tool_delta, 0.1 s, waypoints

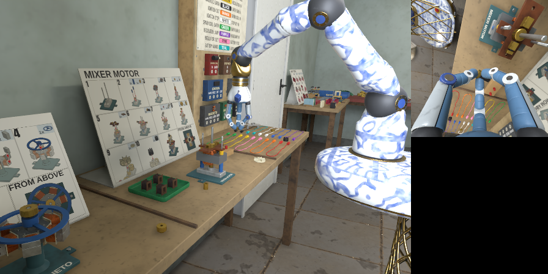R 128 228 1089, 0 100 1, -77 0 64, 8, tips 0 -12 147, 11 7 146, -10 6 146. Base. Camera 412, 1 25 97, 100 -3 0

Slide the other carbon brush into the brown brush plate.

R547509488500501547492t500509496i491494495m510492494 B500500500
